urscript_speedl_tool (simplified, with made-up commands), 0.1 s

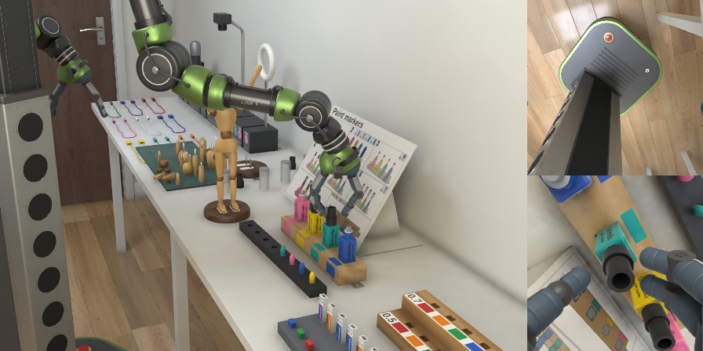R 164 565 1341, -7 100 1, -100 -7 5, 36, tips 0 -27 146, 12 26 146, -12 26 147. L -528 453 1773, 0 100 0, 100 0 0, 126, tips 0 75 145, 12 -74 147, -12 -74 147. Base. Camera 697, 0 34 94, 100 -1 0

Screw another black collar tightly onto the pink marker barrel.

right: speedl(in_tool([-0.053, -0.049, -0.200, -0.36, -0.05, -0.27]), a=5)
right: rq_move(182)
right: set_thumb([0.000, 0.000, 0.000])
right: set_index([0.000, 0.000, 0.000])
right: set_middle([0.000, 0.000, 0.000])
left: speedl(in_tool([0.003, -0.002, 0.001, 0.00, 0.00, 0.00]), a=5)
left: rq_move(0)
left: set_thumb([0.000, 0.000, 0.000])
left: set_index([0.000, 0.000, 0.000])
left: set_middle([0.000, 0.000, 0.000])
set_base([0.000, 0.000, 0.00])
